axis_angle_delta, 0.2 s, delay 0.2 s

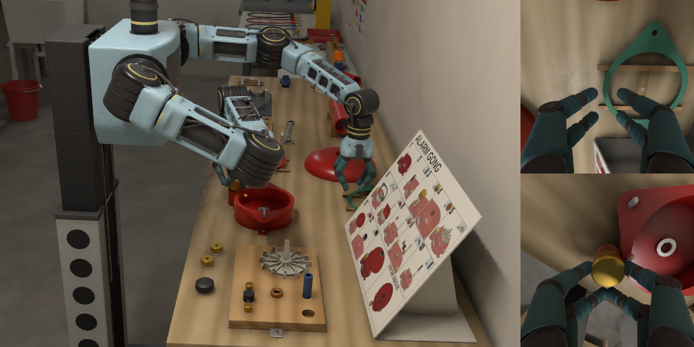R 256 34 69, 0 0 -100, 62 -78 0, 34, tips 19 -24 131, 19 26 131, -19 6 125, -19 -6 125. L 575 65 63, 0 0 -100, 100 1 0, 24, tips 19 20 131, 19 -20 131, -19 -20 131, -19 20 131. Base. Camera 335 -1371 733, 0 91 -41, 100 2 4

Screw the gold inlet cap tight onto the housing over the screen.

right position: 0.0 0.0 0.0; rotation: 0.01 0.01 -1.00 0.9; gripper: 3.9; thumb: 0.0 -0.4 0.0; index: 0.0 0.4 0.0; middle: 0.0 0.3 0.0; ring: 0.0 -0.3 0.0
left position: 0.0 0.0 0.0; rotation: 0.98 -0.21 0.00 0.1; gripper: 2.4; thumb: 0.0 0.0 0.0; index: 0.0 0.0 0.0; middle: 0.0 0.0 0.0; ring: 0.0 -0.1 0.0
base: 0.0 0.0 0.0
